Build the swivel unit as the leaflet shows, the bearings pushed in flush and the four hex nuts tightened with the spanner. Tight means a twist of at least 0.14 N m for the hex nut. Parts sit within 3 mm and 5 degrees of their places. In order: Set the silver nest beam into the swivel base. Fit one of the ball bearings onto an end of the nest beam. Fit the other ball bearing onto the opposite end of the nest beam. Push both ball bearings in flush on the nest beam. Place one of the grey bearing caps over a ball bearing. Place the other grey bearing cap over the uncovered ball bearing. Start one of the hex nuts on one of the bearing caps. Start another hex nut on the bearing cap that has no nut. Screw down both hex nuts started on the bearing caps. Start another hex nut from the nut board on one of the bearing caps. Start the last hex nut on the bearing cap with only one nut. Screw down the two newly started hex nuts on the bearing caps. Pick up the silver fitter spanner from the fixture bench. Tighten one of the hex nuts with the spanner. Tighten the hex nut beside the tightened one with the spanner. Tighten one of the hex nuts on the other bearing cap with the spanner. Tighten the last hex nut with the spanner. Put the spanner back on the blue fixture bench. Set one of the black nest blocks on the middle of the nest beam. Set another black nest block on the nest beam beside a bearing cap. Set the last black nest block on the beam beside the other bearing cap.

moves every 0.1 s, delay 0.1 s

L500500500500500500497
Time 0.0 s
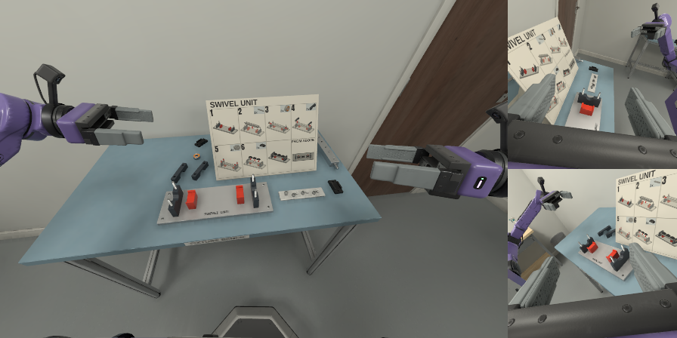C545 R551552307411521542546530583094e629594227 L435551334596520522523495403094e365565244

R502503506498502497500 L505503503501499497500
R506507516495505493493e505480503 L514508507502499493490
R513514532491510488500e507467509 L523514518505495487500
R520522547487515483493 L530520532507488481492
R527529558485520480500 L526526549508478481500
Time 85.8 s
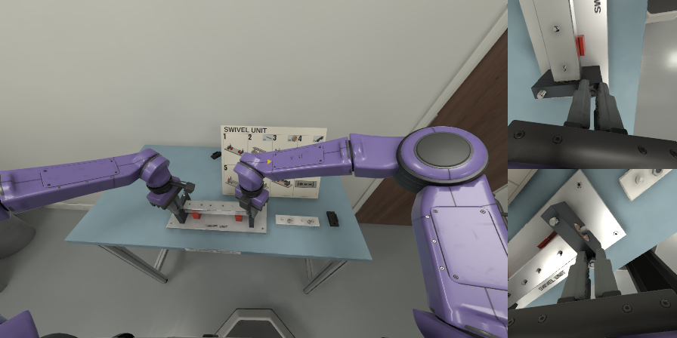C545 R495633326500600500579500439012e568546299 L428632328500600500459500409012e377550268

R501500498500573500500e498495498 L500501500500570500500
R501500498500573500500 L500501500500570500500
R500500498500569500500 L500501500500567500500
R500500499500549500500 L500501500501548500500
R500500499500526500511 L500501500500526500511
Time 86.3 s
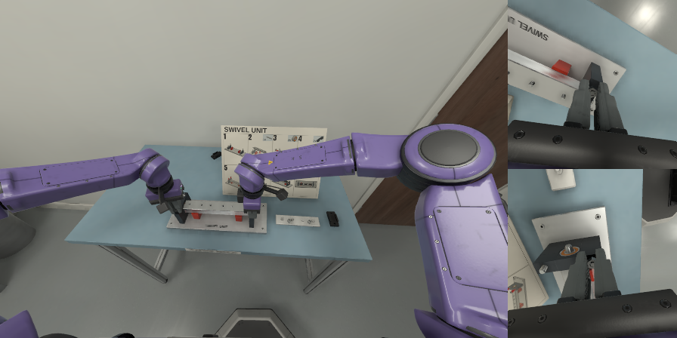C545 R496633325500600500496500400012e568544298 L428632328500600500403500476012e377549268

R500500500
hold
hold
R500500500500496500500 L500499500501496500500
R500498500500476500500 L500497500501476500500
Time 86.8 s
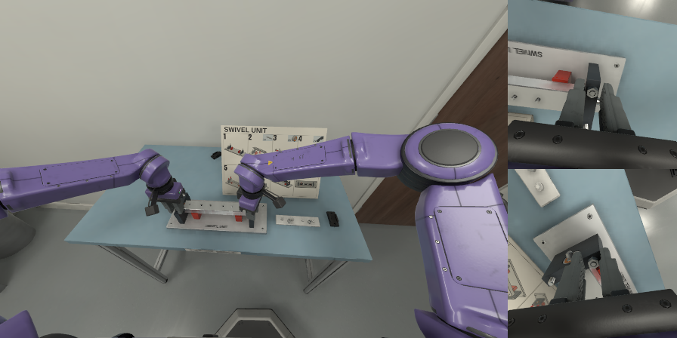C545 R496633324500600500464500407023e568544297 L428633328500600500400500509023e378549268

R500496502500453500500 L500496500500452500500
R500496502500434500500 L500496500500434500500
R499497503500427500500 L500498500500426500500
R499499502500425500500 L500499501500425500500
R498500502500424500500 L500500501500424500500
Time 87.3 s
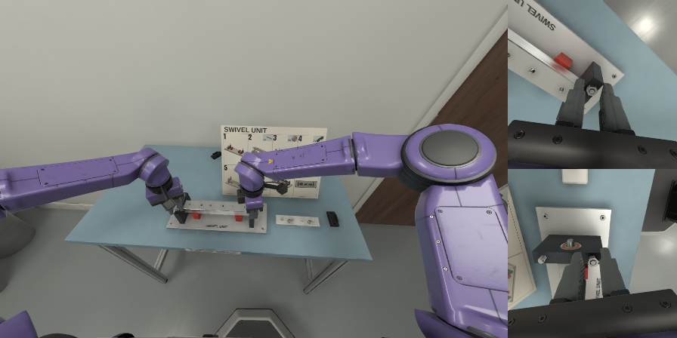C545 R496632325500600500526500404023e568544298 L428632328500600500415500448023e377549267

R498500501500424500500 L500500501500425500500
R498500500500424500500 L500500500500425500500
R498500500500424500500 L500500500500425499500
R498500499500424500500e498499500 L500500500500424499500
R499500499500425500500 L500500500500424500500
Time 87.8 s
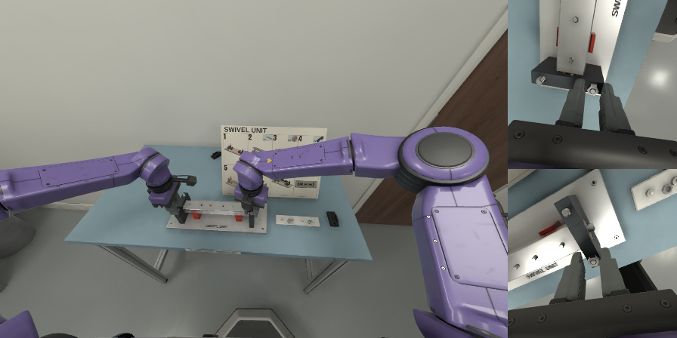C545 R495632326500600500598500479023e568546298 L428632328500600500506500400023e377550267

R499500499500425500500 L500500500500424500500
R499500499500425500500 L500500500500425500500
R500500499500424500500 L500500500500425500500e496507498
R500499499500424500500 L500500500500425500500
R500500498499424500500 L500500499500424500500
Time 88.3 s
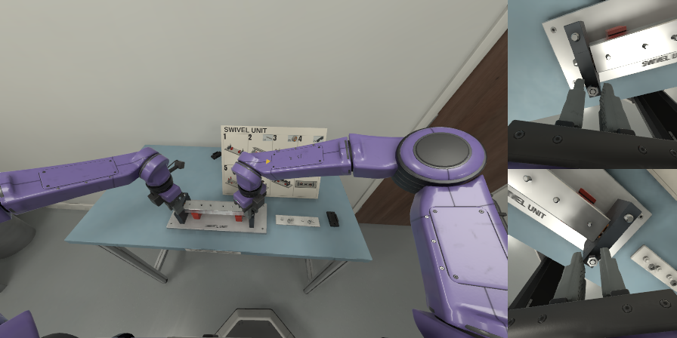C545 R494632325501600500564500577023e567546299 L428632328500600500592500460023e376552267

R500500499499425500500 L500499499500424500500
R501500499499425500500 L500500499500424500500
R501500500500425501500 L500500500500425500500
R501500499500424501500 L500500500500425500500
R501501500500424500500 L501500500500425500500
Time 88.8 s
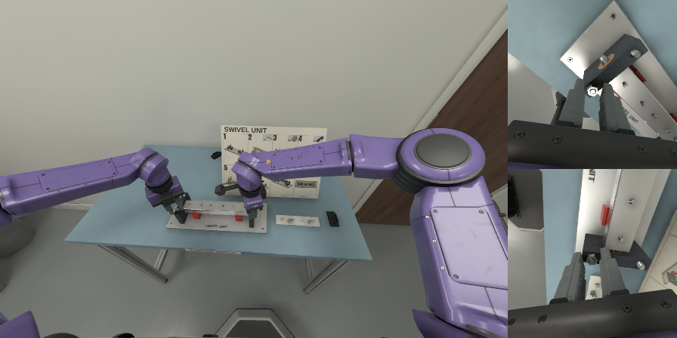C545 R495631325501600500461500592023e568547299 L428632328500600500578500563023e375555267

R501501500500424500500 L501501500500424500500
R500502500500425500500e498499500 L500502500500424500500
R500502500499429500500 L500502500500428500500
R500501500500449500500 L500502500500449500500
R500500500500472500477 L500501500500472500477
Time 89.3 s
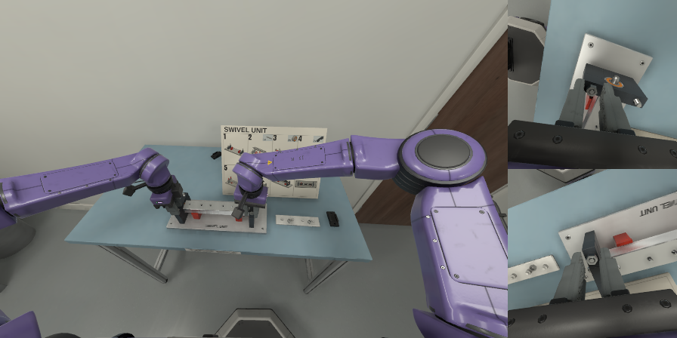C545 R495632325500600500400500509023e569547299 L428632328500600500481500598023e374557267

hold
R500500500
hold
hold
hold
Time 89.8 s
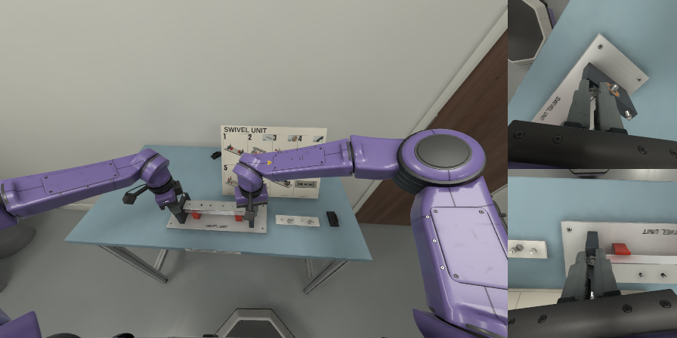C545 R495632325500600500401500484012e569547299 L428632328500600500457500590012e374557267

R500500500500524500500 L500500500500525500500
R500500500500549500500 L500500500500549500500
R500500500500569500500 L500500500500569500500
R500500500500574500500 L500500500500574500500
R500500500500575500500 L500500500500575500500
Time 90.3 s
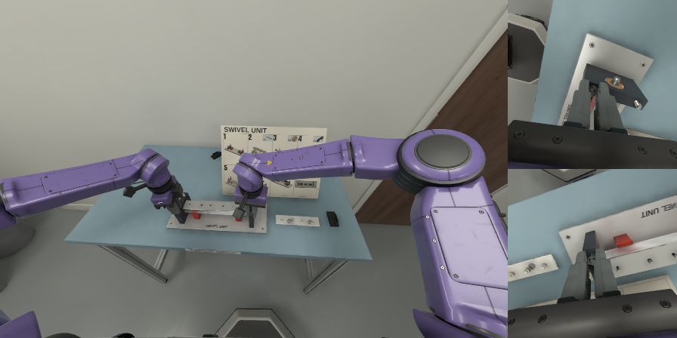C545 R495632325500600500404500526012e569547299 L428632328500600500499500600012e374557267

R499500500500575500500e498498499 L500500500500575500500
R499500500500575500500 L500500500500575500500
R499500500500575500500 L500500500500576500500
R499500500500576500500 L500500500500576500500
R499500500500576500500 L500500500500576500500
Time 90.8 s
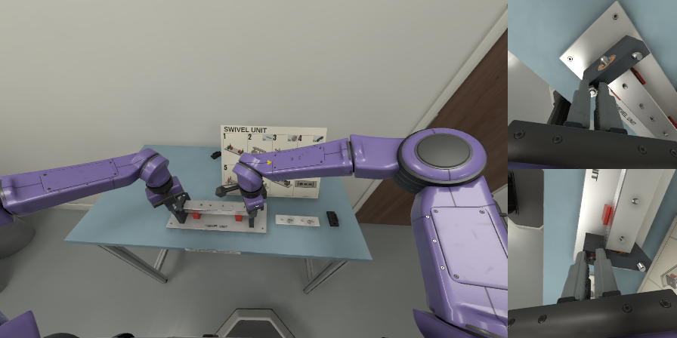C545 R495632325500600500468500595012e568547299 L428632328500600500582500557012e375554267

R499500500500576500500 L500500500500575500500
R499500501501575500500 L500500500501575500500
R499500501501575500500e498497499 L500500500501576500500
R499500501501575500500 L500500500500576500500
R499500501500576500500 L500500500500576500500
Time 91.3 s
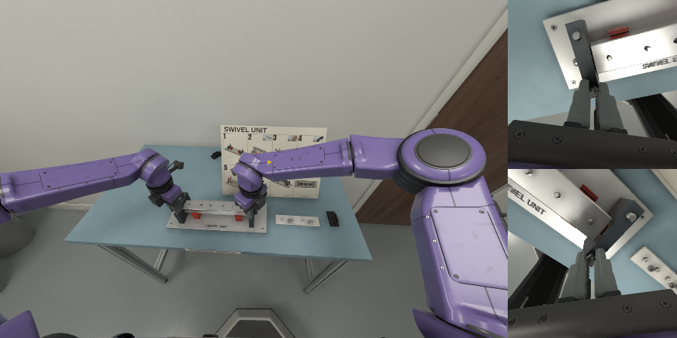C545 R495632325500600500576500564012e568547299 L428632328500600500583500444012e376552267

R500500501500576500500 L500500500500575500500
R500500501500576500500 L500500500500575500500
R500500501501575500500 L500500500500575500500
R500500501501575499500e497496499 L500500500500576501500
R500500501500575499500 L500500500500576501500
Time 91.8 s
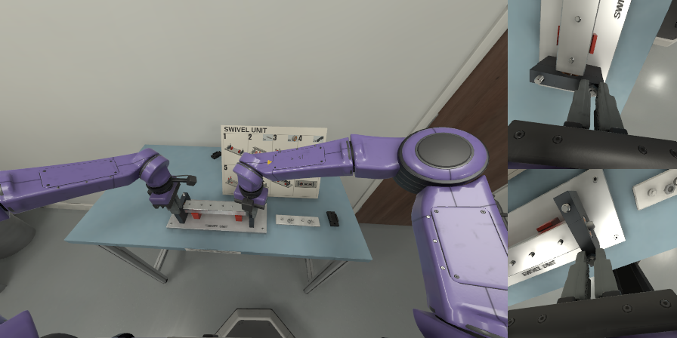C545 R495632325500600500592500462012e568546299 L428632328500600500489500401012e377551268

R500500501500576499500 L500500500500576501500
R500500501500576500500 L500500500500575500500
R500500501500576500500e497495498 L500500500500575500500
R500500501500572500500 L500500500500571500500
R500500500500551500500 L500500500500552500500
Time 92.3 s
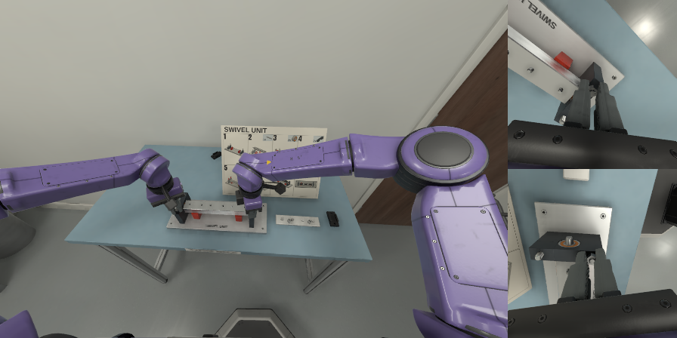C545 R495632325500600500509500400012e567545298 L428633328500600500407500464012e377549268

R500500500500528500511 L500500500500528500511
hold
hold
L500499500
R500500500500495500500 L500499500500496500500
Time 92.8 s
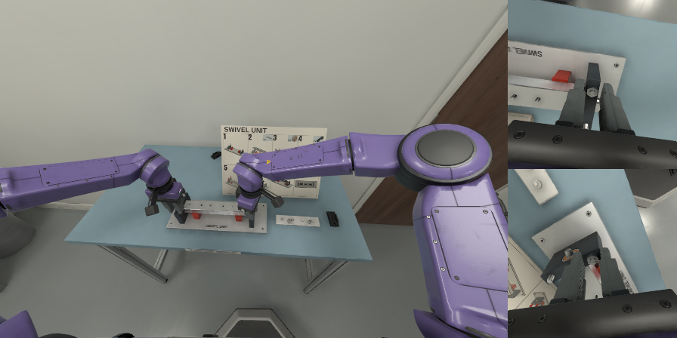C545 R495632325500600500464500407023e567544298 L428633328500600500400500509023e378548268

R500499500500475500500 L500498500500476500500
R500498500500452500500 L500497500500452500500
R500497500500434500500 L500498500500434500500
R500498500500427500500 L500499500500426500500
R501499500500425500500 L500500500500425500500
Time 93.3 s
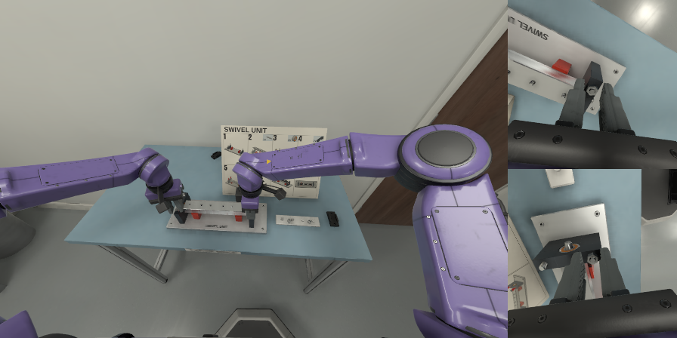C545 R495632325500600500505500400023e567545298 L428632328500600500405500467023e377549267

R501500500500425500500 L500500500500424500500
R500500500500424500500 L500500500500425500500e497507500
R500500500500424500500 L500500500500424500500
R500500500500424500500 L500500500500424500500
R500500500500425500500 L500500500500424500500
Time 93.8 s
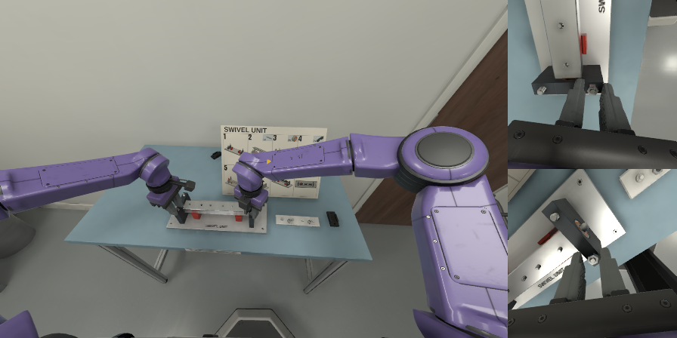C545 R495632325501600500591499458023e568546298 L428632328500600500485500401023e377551267

R500500500500425500500 L500500500500425500500
R500500500500425501500 L500499500500425500500
R500500500500424501500 L500499500501425500500
R500500500500424500500 L500500500501424500500
R500500499500424500500e499498499 L501500499500424500500
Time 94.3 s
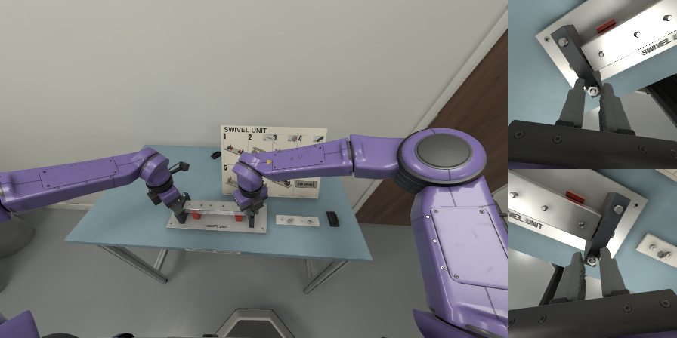C545 R495632325500600500579500561023e568547299 L428632328500600500581500441023e376552267

R500500499500425500500 L500500499500424500500
R500500500499425500500 L500500500500425500500
R501500500500425500500 L500500500500425500500
R501500500500424500500 L500500500500425500500
R501500500500424500500 L500500500500424500500
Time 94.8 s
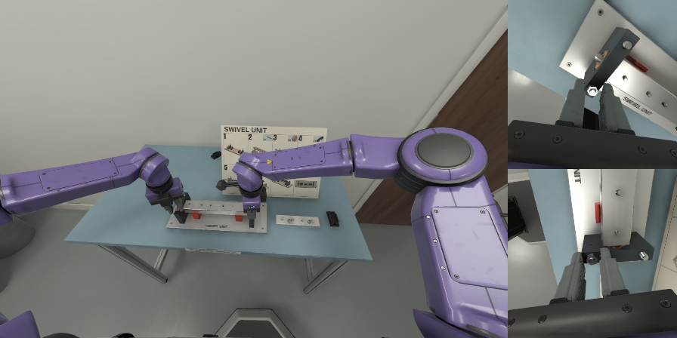C545 R495632325500600500482500598023e568547299 L428632328500600500590500544023e375554267

R500500500500424500500 L500500500500424500500
R500501500500425500500 L500501500500424500500
R500502500500425500500 L500502500500425500500
R500502500499429500500 L500502500500429500500
R500501500499449500500 L500502500500449500500
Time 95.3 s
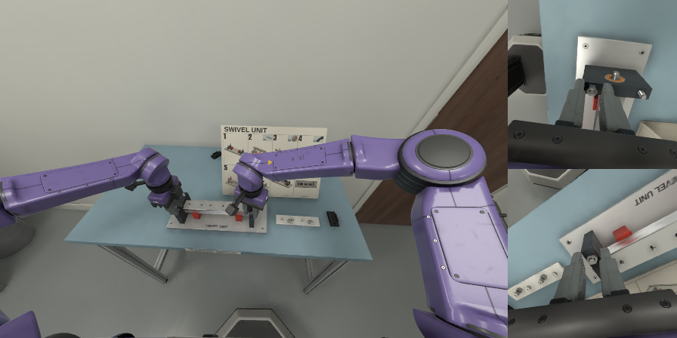C545 R495632325500600500408500540023e569547299 L428632328500600500512500599023e374556267

R500500500500472500477 L501501500500472500477
hold
hold
R500500500
hold
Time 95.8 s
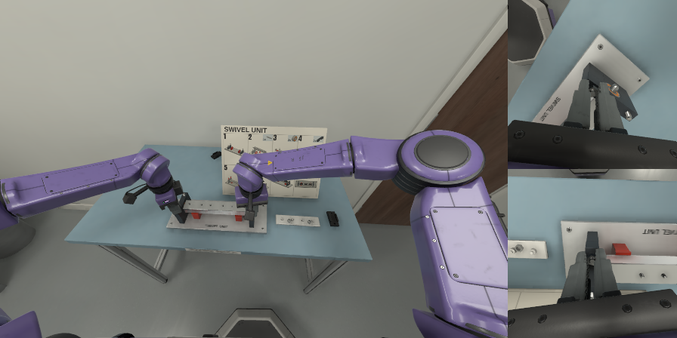C545 R495632325500600500401500484012e569548299 L428632328500600500457500590012e374557268

hold
R500500500500524500500 L500499500501525500500
R500500500500548500500e498497499 L500500500500549500500
R500500500500568500500 L500500500500569500500
R500500500500574500500 L500500500500574500500
R500500500500575500500 L500500500500575500500
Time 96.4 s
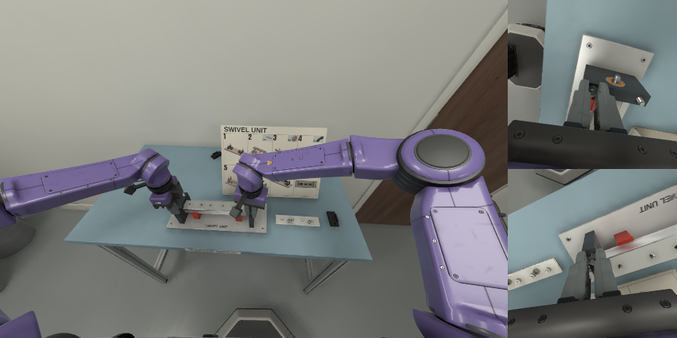C545 R495632325500600500407500536012e569547299 L428633328500600500509500600012e374556267

R499500500500576500500 L500500500500575500500
R499500500500576500500 L500500500500575500500
R499500500500576500500 L500500500500576500500
R499500500501575500500e499497499 L500500500500576500500
R499500500501575500500 L500500500500576500500
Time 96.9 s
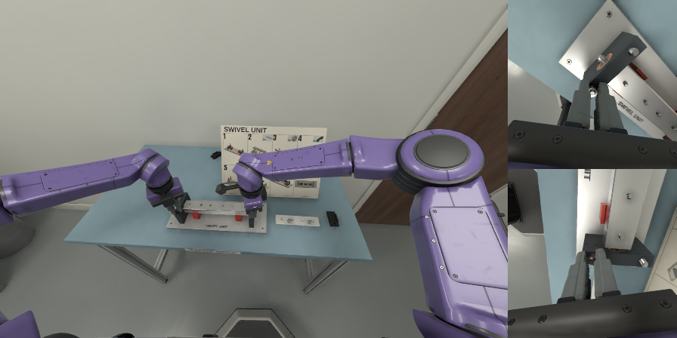C545 R495632325500600499489501599012e568547299 L428633328500600500593500538012e375554267

R499500500501575500500 L500500500500575500500
R499500501500576500500 L500500500500575500500
R499500501500576500500 L500500500500575500500
R499500501500576500500 L500500500500576500500
R499500501501575500500e498497499 L500500500500576500500
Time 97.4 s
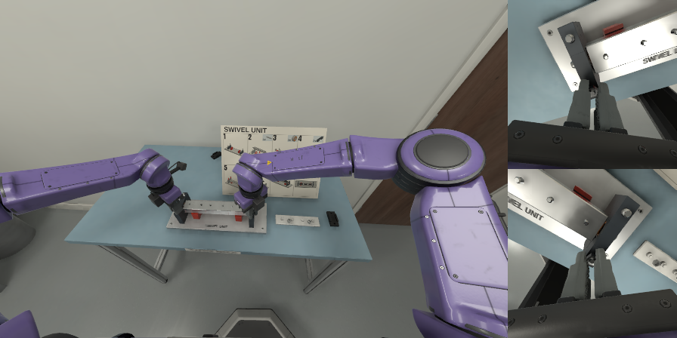C545 R495633325500600499583500555012e568547299 L428633328500600500577500436012e376552268

R500500501501575500500 L500500500500576500500
R500500501501575499500 L499500500500575500500
R500500501500576499500 L499500500500575500500
R500500501500576499500 L499500500500575500500
R500500501500576500500 L499500500500576500500
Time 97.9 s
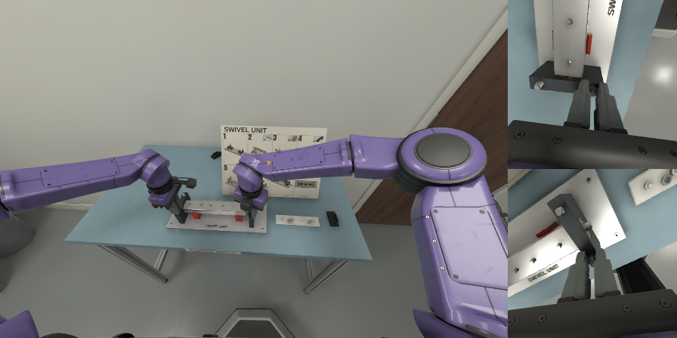C545 R495633325500600500588500452012e568546299 L428633328500600500478500402012e377550268

R500500501500575499500e498496499 L499500500500576500500
R500500501500575499500 L499500500500576500500
R500500501500576499500 L499500500500575500500
R500500501500572499500 L500500500500571500500
R500500500500552500500 L500500501500551500500
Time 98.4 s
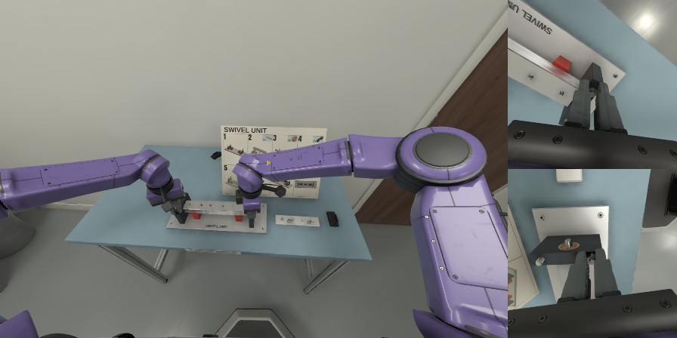C545 R495633325500600500498500400012e567546299 L428633328500600500403500474012e377549268

R500500500500528500511 L500499501500528500511
hold
hold
L500500500
R501500500500496500500 L500500499501496500500
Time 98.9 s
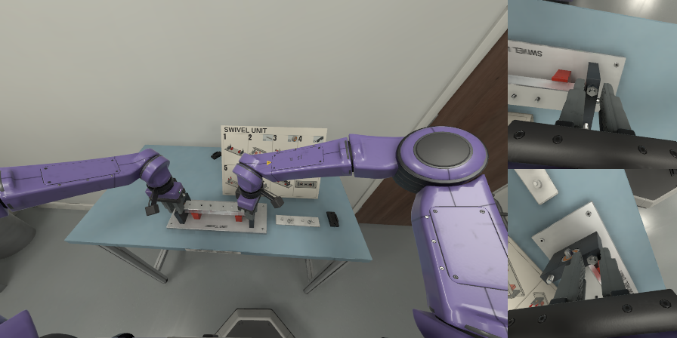C545 R495633325500600500464500407023e567546298 L428633328500600500400500509023e378548268

R501499500500478500500 L500499499501478500500
R500497500500457500500 L500498499500457500500
R500497500500440500500 L500497500500441500500
R500498500500434500500 L500498500500434500500
R500500500500432500500 L500499500500432500500
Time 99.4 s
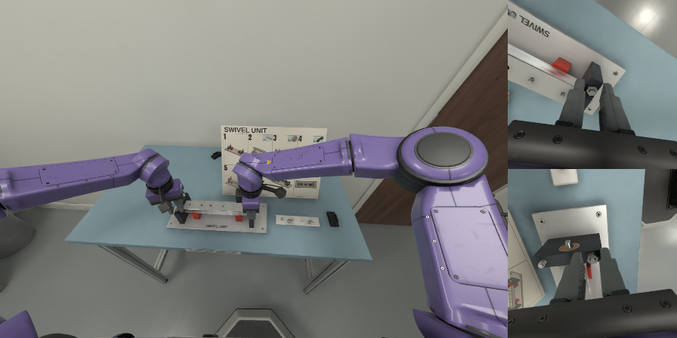C545 R495632325500600500511500401023e568546298 L428632328500600500407500462023e378549268

R500500500500432500500 L500500500500432500500
R500500500500432500500 L500500500500432500500e497507500
R500500500500432500500 L500500500500432500500
R500500500500432500500 L500500500500432499500
R500500500500432500500e500498499 L500500500500432499500
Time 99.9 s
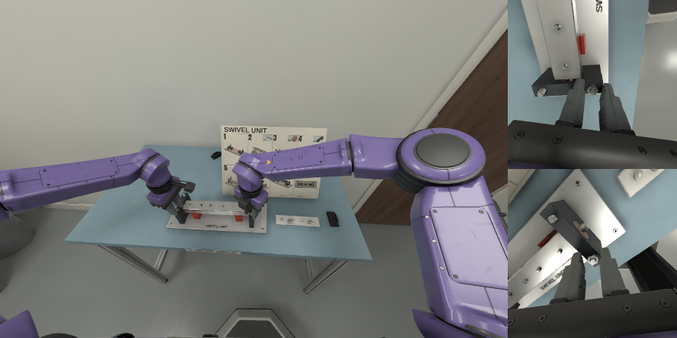C545 R495632325501600500589499454023e568547299 L428632328500600500480500402023e377550268

R500500500500432500500 L500500500500432500500
R500500500500432500500 L500500500500432500500
R500500499500432500500 L500501500500432500500
R500501500499432501500 L501501500500432500500
R500501500499432500500 L501502500500432500500
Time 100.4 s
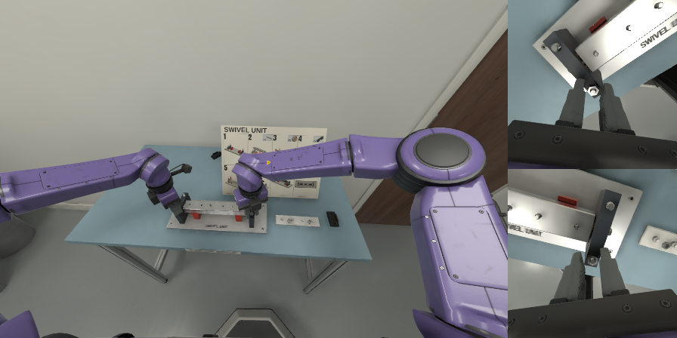C545 R495632325501600500588499548023e568546299 L428632328500600500570500429023e376552267

R500502500500436500500 L500502500500436500500
R500501500500454500500 L500501500500454500500
R500501499500475500477 L500500499500475500477
hold
hold
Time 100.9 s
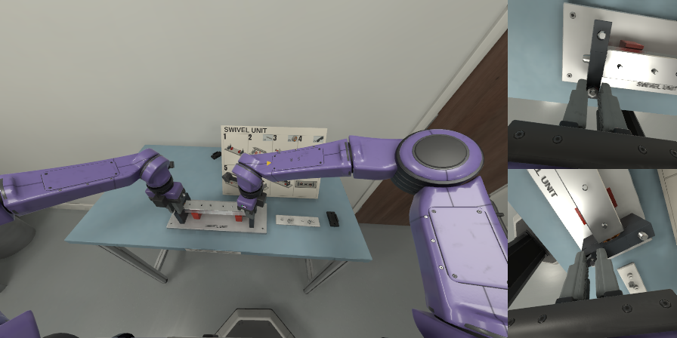C545 R495633325501600500536500593012e568547299 L428633328500600500600500491012e376554268

R501500500 L500500500
R501500500500504500500 L500500500500504500500
R501500500500521500500 L500500500500523500500
R501500500500541500500 L500500500500544500500
R501500500500557500500e499498499 L500500500500561500500
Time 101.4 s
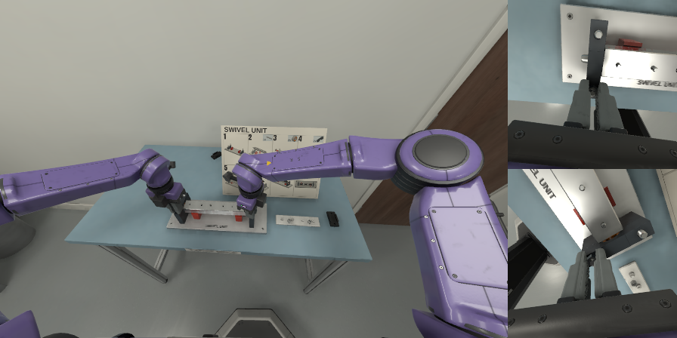C545 R495633325501600500546500589012e568547299 L428633328500600500598500479012e376554268

R501500500500564500500 L500500500500568500500
R501500500500565500500 L500500500500569500500
R500500499500565500500 L499500500501569500500
R500500499500564500500 L499500500501569500500
R500500499500565500500 L499500500501570500500
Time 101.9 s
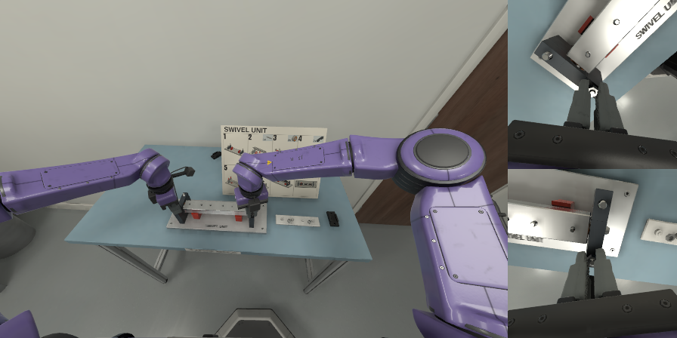C545 R495633325500600500598500519012e568547299 L428633328500600500539500408012e376552268

R500500499500565500500 L499500500500570501500
R500500499500565500500e498497499 L499500500500569501500
R499500499500564500500 L499500500500569501500
R499500499500564499500 L499500500500569500500
R499500499500564499500 L499500500500570500500
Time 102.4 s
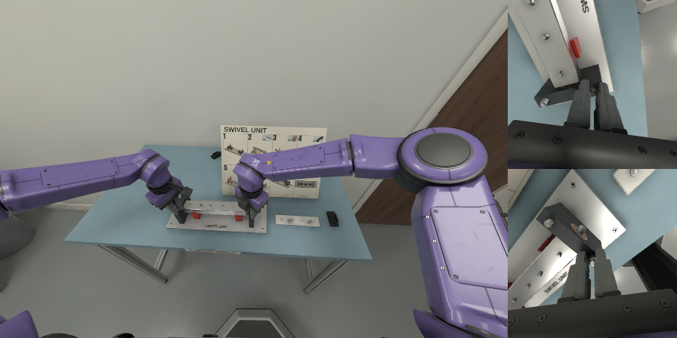C545 R495633325500600500574500432012e568546299 L428633328500600500443500418012e377550268

R499500500500561500500 L500500501500566500500
R499500500500544500500 L500500501501547500500
L500500501500525500500
R499500500500508500500
L500500501500502500500
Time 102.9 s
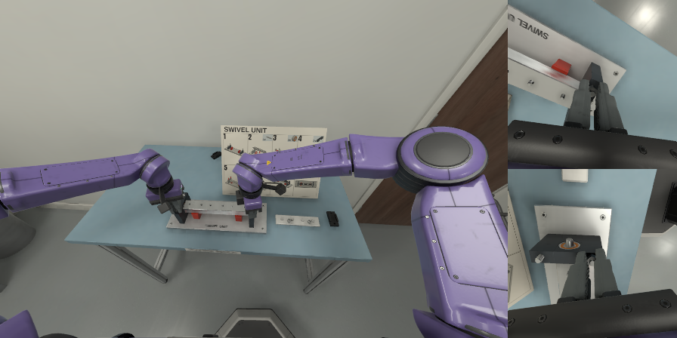C545 R495633325501600500516500401012e567546299 L428633328500600500403500475012e377549268

hold
hold
R498500500500499501512 L500500500501499500512
R499498500 L500497500
R500489501 L500489500
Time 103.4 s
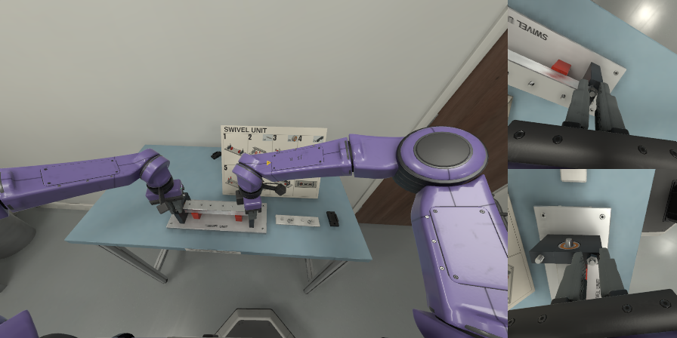C545 R495633325501600500516500401024e567546299 L428633328500600500403500476024e378549268

R504480502500497501500 L503479500501499501500
R517478507502486505500 L516470500506496503500
R533484512505473510500 L533467499512491505500
R552495518510460514500 L551468500519485507500
R565504522514451515500 L565471500522479507503
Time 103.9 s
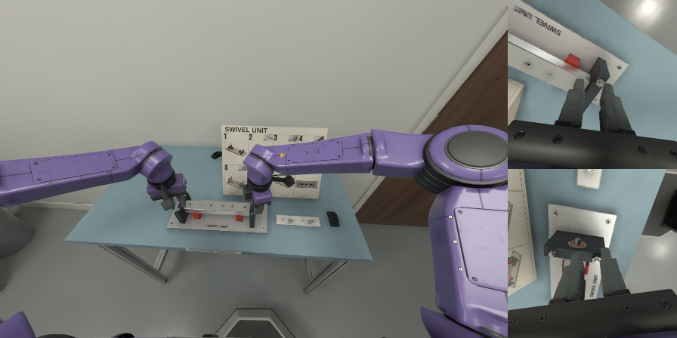C545 R502626328493600502533504406024e576544296 L435623328496600508405499470024e380545267

R572510522519447513500 L573475501523474505500
R573512520523446511500 L577480501523471501500
R572511516528448507500 L577486501521468496500
R571509512531451503500 L578491501519465492500
R571507507534454499500 L579496501516462488500
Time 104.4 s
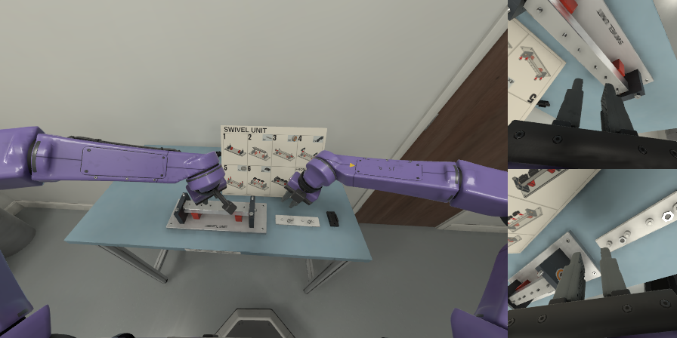C545 R530630336469593518584536459024e609553281 L464614329482592535423509437027e399532278

R571505502535457495500 L580501501514459484500
R570502497536460492500 L580509502510455480500
R567499492537464489500 L579516501506452477500
R563496486536469486500 L577524501500449474500
R558494483533473485500 L574530501496447473500
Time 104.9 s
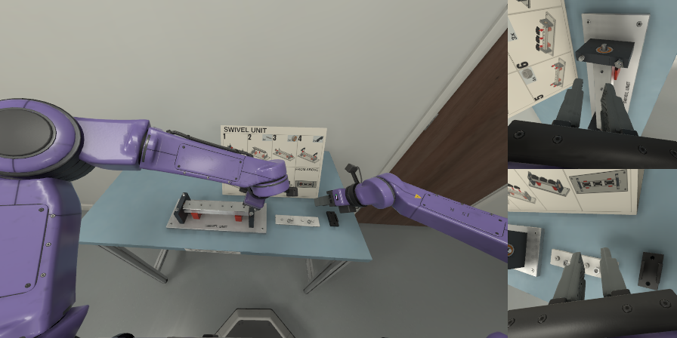C545 R559631336458581541590530532024e629570250 L497616330480591538480534408027e429533292

R549494482527480486500 L570538500490445474500
R538494484521486488500 L565544500487445476500
R523497489512492492500 L556550499483449479500
L546553500483455483500
L531549500486468488500
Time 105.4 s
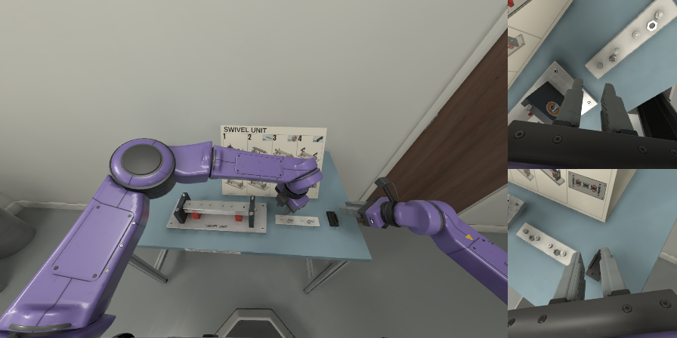C545 R576629330459571557581500558024e629589221 L525633330493599512558514420027e449554302

R500500501500500500500 L517541501491481493500
L506526501
L501513500499497498500
hold
hold
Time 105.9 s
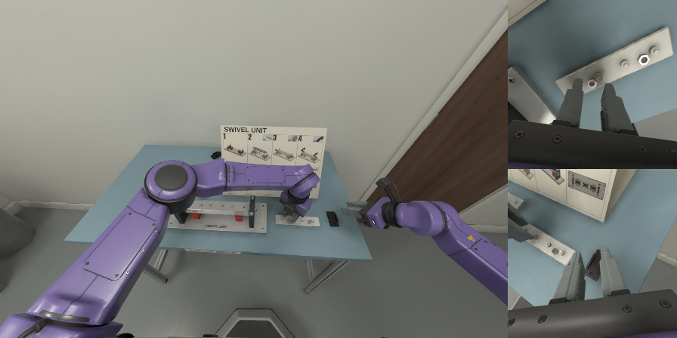C545 R577629330459571557581500559024e629590220 L531646329500600500576500435027e455569303

hold
hold
L499501501500508500500
L499502501500516500500
L498503501500522500500
L498503501500523500500
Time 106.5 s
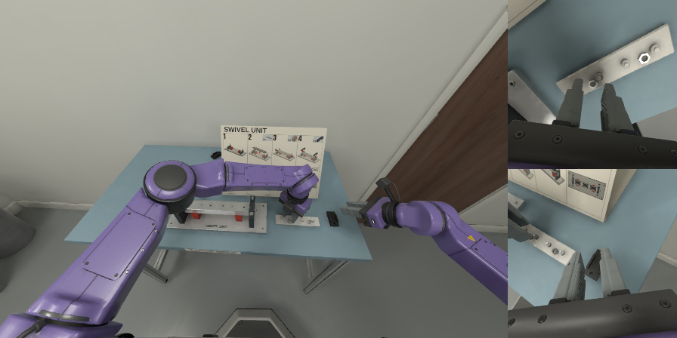C545 R577629330459571557581500559024e629590220 L531646330500600500571500430027e454569303

L498503501500524500500
L498503501500524500500
L498503500500524500500
L498503500500524500500
L498503500500524500500
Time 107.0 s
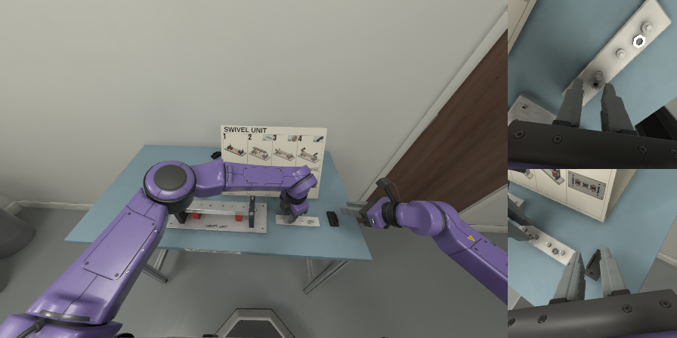C545 R577629330459571557581500559024e629590220 L530648330500600500543500410027e454569303

L498503501500524500500
L498503501500523500500
L498503501500523500500
L498503501500523500500
L498504500500523500500
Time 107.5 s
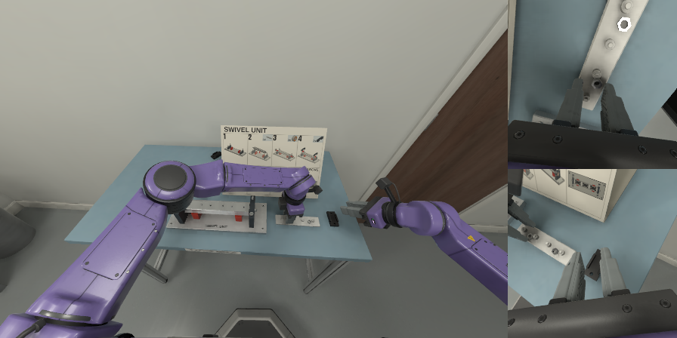C545 R577629330459571557581500559024e629590220 L529649330500600500510500401027e454569303

L499508500500518500500
L499511500500512500500
L499510500500506500500
hold
L500502500500501500500
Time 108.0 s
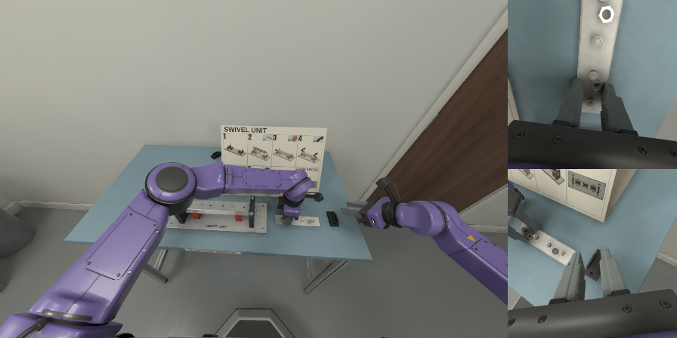C545 R577629330459571557581500559024e629590220 L529652330500600500487500401027e454571304

hold
L500500500500500500473
hold
hold
hold
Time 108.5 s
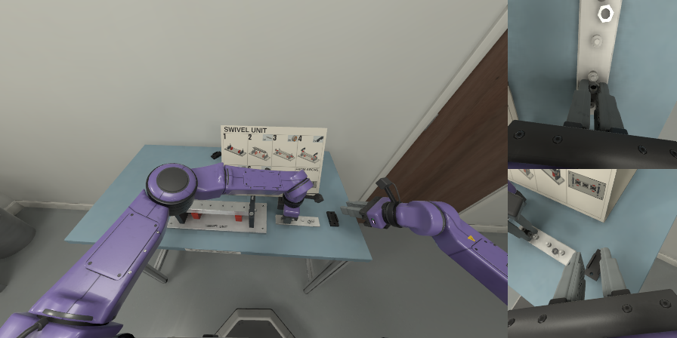C545 R577629330459571557581500559024e629590220 L529653330500600500485500401012e454571304

hold
hold
L500492500
L499483500500499500500
L495471500500492500500
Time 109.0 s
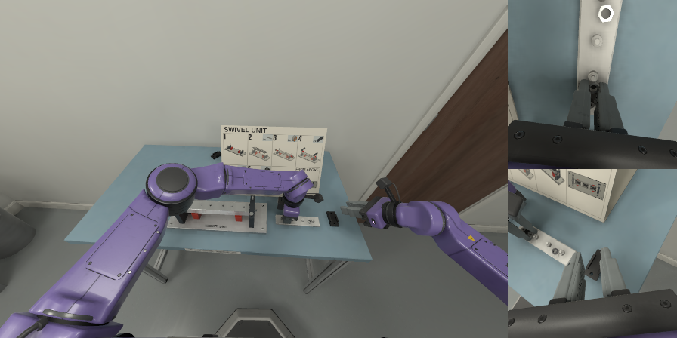C545 R577629330459571557581500559024e629590220 L529652330500600500485500401012e454571304

R498500499499501499500 L487462499500481500500
R489503499492503497500 L476452500500465500500
R478507499483507495503 L466444500501451500500
R467511499474511491500 L457443502501440500500
R462513499469514489500 L451446503500435500500
